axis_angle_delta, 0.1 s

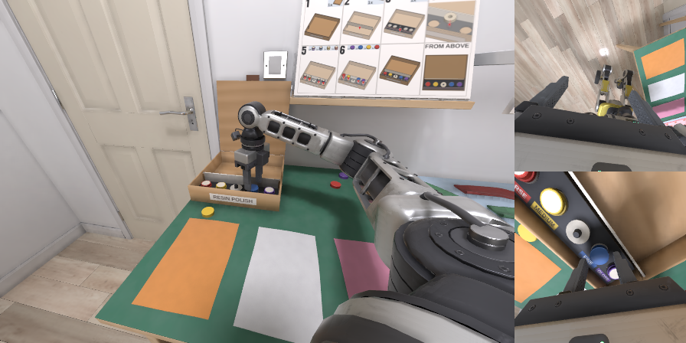R 455 -358 67, 0 0 -100, 21 -98 0, 46. L 329 234 379, 0 0 -100, 0 -100 0, 110. Base. Head -42 30. Camera 107 -60 371, 64 -58 -50, -67 -74 0

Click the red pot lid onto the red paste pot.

right position: -2.3 -1.8 1.6; rotation: -0.54 0.53 -0.66 0.1
left position: 0.0 0.0 0.0
base: 0.0 0.0 0.0
